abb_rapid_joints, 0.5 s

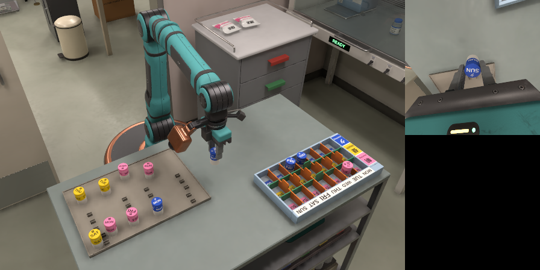R joints 13 4 90 0 86 83, 682 -149 1007, -1 0 -100, 99 -11 -1, 33. Base. Camera 1381 -733 1869, -60 46 -65, 62 79 -2
MoveAbsJ [13.3,4.0,90.3,-0.4,86.0,83.0], vmax, fine, tool0;
g_MoveTo 33.1;
Set_base [0.0,0.0,0.0];

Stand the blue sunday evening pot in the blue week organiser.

MoveAbsJ [4.8,12.7,79.7,0.0,87.8,91.5], vmax, fine, tool0;
g_MoveTo 27.1;
Set_base [0.1,0.0,0.0];
